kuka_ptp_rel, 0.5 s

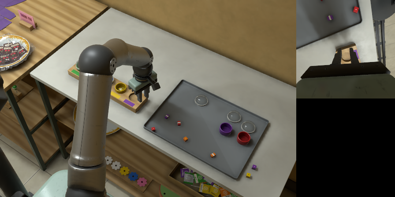R joints -26 36 -13 100 11 46 -66, 550 145 78, 0 0 -100, -96 29 0, 25. Torso joints 489. Base. Camera -213 -367 1181, 54 34 -77, 55 -84 1

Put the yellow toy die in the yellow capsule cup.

PTP_REL {A1 9.07, A2 -3.47, A3 -3.71, A4 6.90, A5 2.52, A6 -2.76, A7 -1.43}
